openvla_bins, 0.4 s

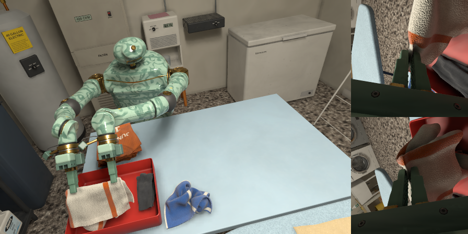R -345 246 743, 21 97 -12, -4 13 99, 7. L -212 214 753, 21 97 -13, -3 14 99, 6. Base. Camera 1584, -12 -79 -60

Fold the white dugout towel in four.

128 128 128 128 128 128 12 128 128 128 128 128 128 16 128 128 128
